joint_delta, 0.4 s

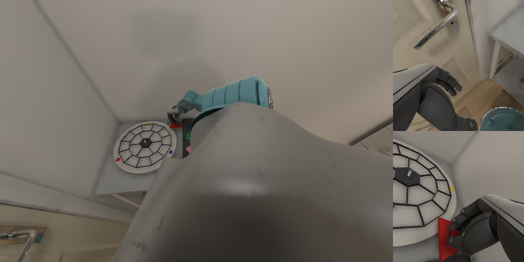R joints -28 42 27 105 42 -53 11, 324 -529 101, -1 1 -100, 96 -29 -1, 5, tips 16 35 124, 24 55 125, 7 55 125. L joints 13 18 -31 131 20 -114 63, 312 109 172, -37 -30 -88, -87 -22 44, 60, tips 15 -9 124, 21 -84 125, 4 -84 125. Torso joints 421. Base. Head -73 52. Camera 57 -72 671, 18 -59 -78, -96 -29 0

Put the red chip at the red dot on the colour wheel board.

R743349319543134265797495t501508498i499495498m500496498 L500500501501501500500501t500500500i500500500m500500500 B500500500
